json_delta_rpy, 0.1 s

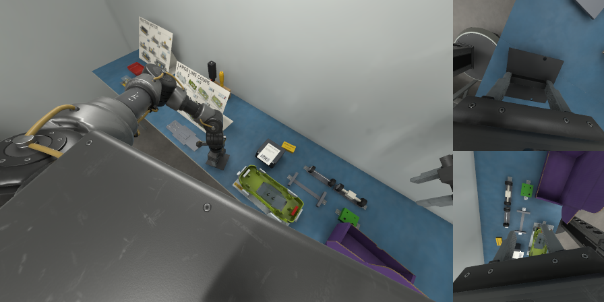R 430 -380 1220, 0 0 -100, -99 -16 0, 52. L 423 244 857, 0 0 -100, 100 8 0, 69. Base. Camera 109 30 1617, 44 22 -87, 45 -89 0

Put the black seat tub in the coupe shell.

{"left": {"position": {"x": 0.1, "y": -0.1, "z": 5.9}, "grip": 0.54}}
